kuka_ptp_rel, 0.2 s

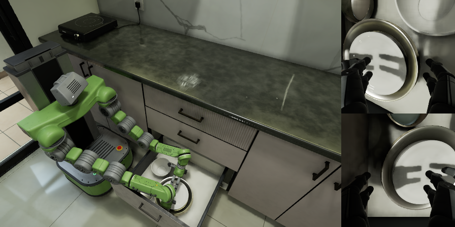R joints -14 70 -2 19 152 107 59, 681 -17 212, -5 10 -99, -19 98 11, 121, tips 18 -68 147, 18 68 147, -18 68 147, -18 -68 146. L joints 3 44 5 56 147 137 49, 643 152 201, -4 -31 -95, -16 94 -30, 121, tips 18 69 146, 18 -68 147, -18 -69 147, -18 69 147. Torso joints 14. Camera 943 -399 1515, -37 59 -71, 85 53 0

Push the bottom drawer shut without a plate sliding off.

R: PTP_REL {A1 0.24, A2 0.38, A3 -0.72, A4 2.77, A5 -1.00, A6 3.14, A7 -1.54}
R: GRIP(120.5)
L: PTP_REL {A1 -0.53, A2 0.47, A3 1.71, A4 -0.37, A5 -3.92, A6 4.05, A7 -2.59}
L: GRIP(121.2)
